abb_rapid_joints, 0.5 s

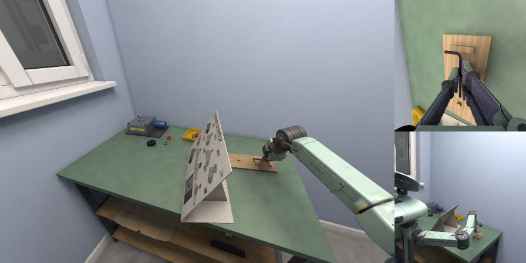R joints 67 93 -82 96 -96 69 110, 845 -147 61, 48 9 -87, -85 -18 -49, 5. Torso joints 603. Base. Camera 242 27 536, 82 26 -51, 30 -95 0
MoveAbsJ [66.8,93.5,-82.4,96.3,-96.0,69.5,109.8], vmax, fine, tool0;
g_MoveTo 4.5;
Set_torso [602.7];
Set_base [0.0,0.0,0.0];

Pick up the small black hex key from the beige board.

MoveAbsJ [64.8,101.8,-73.3,91.1,-78.2,85.6,81.4], vmax, fine, tool0;
g_MoveTo 0.3;
Set_base [0.0,0.1,0.0];
